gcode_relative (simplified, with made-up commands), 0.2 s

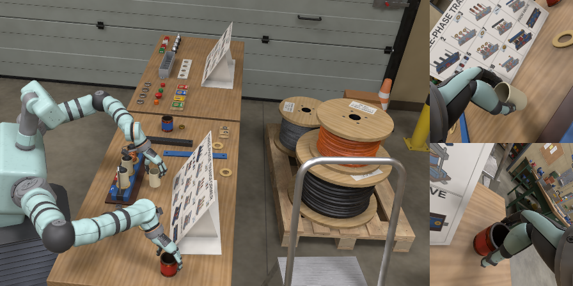R 510 -495 877, -1 0 -100, 57 -82 0, 81, tips 13 -8 104, 18 86 105, 4 86 105. L 569 -71 910, 0 0 -100, -77 64 0, 40, tips 13 -12 105, 18 -64 105, 3 -64 105. Base. Camera 235 -1467 2085, 32 75 -58, 93 -35 6

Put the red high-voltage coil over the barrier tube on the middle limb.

T1 G91 G1 X0.0 Y0.0 Z0.0 A0.0 B0.0 C0.0 S70.0
T1 M100 (thumb) -0.2 8.2 0.8
T1 M100 (index) 0.0 -6.7 0.1
T1 M100 (middle) -0.1 -6.4 0.1
T2 G91 G1 X0.0 Y0.0 Z0.0 A0.0 B0.0 C0.0 S25.4
